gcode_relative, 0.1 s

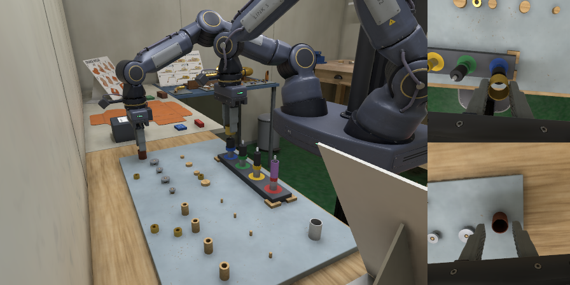R 640 -234 864, 0 0 -100, 1 -100 0, 39. L 404 -74 931, -1 0 -100, 0 -100 0, 29. Base. Camera 756 577 1174, -39 -85 -37, -90 43 -3

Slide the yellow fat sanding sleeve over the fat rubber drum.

T1 G91 G1 X-0.1 Y-0.5 Z-6.9
T2 G91 G1 X0.3 Y-0.2 Z-5.9 A0.0 B0.0 C0.0 S24.9
